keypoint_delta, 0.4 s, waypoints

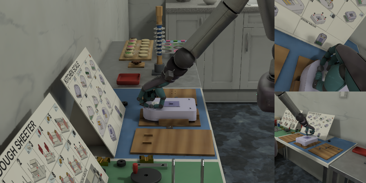R 39 588 1498, -4 100 2, -94 -5 33, 9, tips 18 30 106, 18 63 108, 7 44 65, -10 41 58, -22 41 53. Base. Camera 641, -1 33 94, 100 2 0

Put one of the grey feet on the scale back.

R501500500505500498494499501t500495501i500503500m500499508r500500505l500498506
